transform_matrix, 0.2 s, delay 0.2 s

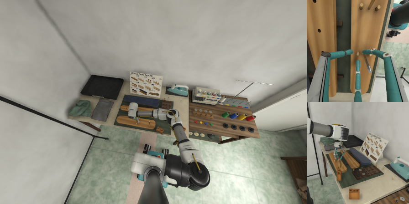R 400 289 863, -3 0 -100, -93 38 2, 36, tips 0 -25 199, 21 13 199, -21 12 200. Base. Camera 42 15 1993, 48 11 -87, 23 -97 0
matrix: -0.379 -0.925 -0.028 0.400 -0.925 0.379 -0.004 0.289 0.014 0.024 -1.000 0.863; gripper: 0.036; thumb: 0.000 -0.025 0.199; index: 0.021 0.013 0.199; middle: -0.021 0.012 0.200
base: 0.000 0.000 0.000

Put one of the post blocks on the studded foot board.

matrix: -0.647 -0.762 -0.018 0.400 -0.762 0.647 0.000 0.199 0.012 0.014 -1.000 0.914; gripper: 0.072; thumb: 0.000 -0.042 0.199; index: 0.037 0.022 0.199; middle: -0.037 0.021 0.200
